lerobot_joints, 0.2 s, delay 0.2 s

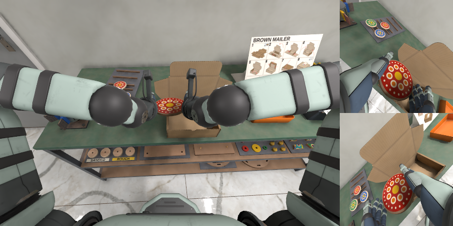R joints 131 25 81 134 70 16 111, 453 -3 1033, 48 79 -38, 52 -61 -60, 25, tips 47 87 62, 22 120 82, 4 129 85, -14 121 82. L joints 129 26 82 134 72 16 111, 451 7 1028, 48 -79 -38, -51 -61 61, 25, tips 47 -87 63, 22 -121 81, 4 -129 86, -15 -121 82. Torso joints 650. Base. Head 0 52. Camera 129 2 1376, 61 0 -79, 0 -100 0
{"right_j1.pos": 131.0, "right_j2.pos": 25.4, "right_j3.pos": 81.0, "right_j4.pos": 133.9, "right_j5.pos": 70.1, "right_j6.pos": 16.0, "right_j7.pos": 110.6, "right_grip.pos": 31, "right_thumb_x.pos": 47.0, "right_thumb_y.pos": 87.5, "right_thumb_z.pos": 62.0, "right_index_x.pos": 22.3, "right_index_y.pos": 120.4, "right_index_z.pos": 81.5, "right_middle_x.pos": 3.8, "right_middle_y.pos": 129.3, "right_middle_z.pos": 84.7, "right_ring_x.pos": -14.4, "right_ring_y.pos": 121.2, "right_ring_z.pos": 81.8, "left_j1.pos": 129.1, "left_j2.pos": 25.9, "left_j3.pos": 82.4, "left_j4.pos": 134.3, "left_j5.pos": 71.5, "left_j6.pos": 16.1, "left_j7.pos": 110.9, "left_grip.pos": 31, "left_thumb_x.pos": 46.7, "left_thumb_y.pos": -87.0, "left_thumb_z.pos": 62.5, "left_index_x.pos": 22.3, "left_index_y.pos": -120.5, "left_index_z.pos": 81.5, "left_middle_x.pos": 3.6, "left_middle_y.pos": -128.9, "left_middle_z.pos": 85.6, "left_ring_x.pos": -14.8, "left_ring_y.pos": -121.4, "left_ring_z.pos": 82.1, "t1.pos": 649.8, "forward.pos": 0.0, "left.pos": 0.0, "turn_left.pos": 0.0, "pan.pos": 0.1, "tilt.pos": 52.1}

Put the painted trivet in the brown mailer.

{"right_j1.pos": 130.3, "right_j2.pos": 25.5, "right_j3.pos": 81.3, "right_j4.pos": 133.8, "right_j5.pos": 68.6, "right_j6.pos": 17.2, "right_j7.pos": 110.6, "right_grip.pos": 27, "right_thumb_x.pos": 47.0, "right_thumb_y.pos": 87.6, "right_thumb_z.pos": 62.0, "right_index_x.pos": 22.6, "right_index_y.pos": 119.9, "right_index_z.pos": 82.3, "right_middle_x.pos": 1.8, "right_middle_y.pos": 122.8, "right_middle_z.pos": 91.8, "right_ring_x.pos": -15.4, "right_ring_y.pos": 111.2, "right_ring_z.pos": 91.7, "left_j1.pos": 128.4, "left_j2.pos": 26.1, "left_j3.pos": 82.8, "left_j4.pos": 134.1, "left_j5.pos": 70.1, "left_j6.pos": 17.3, "left_j7.pos": 110.7, "left_grip.pos": 27, "left_thumb_x.pos": 46.8, "left_thumb_y.pos": -86.9, "left_thumb_z.pos": 62.6, "left_index_x.pos": 22.9, "left_index_y.pos": -120.8, "left_index_z.pos": 81.3, "left_middle_x.pos": 1.7, "left_middle_y.pos": -121.2, "left_middle_z.pos": 93.3, "left_ring_x.pos": -13.8, "left_ring_y.pos": -111.4, "left_ring_z.pos": 92.2, "t1.pos": 649.8, "forward.pos": -1.5, "left.pos": -12.1, "turn_left.pos": 0.1, "pan.pos": 0.1, "tilt.pos": 52.0}
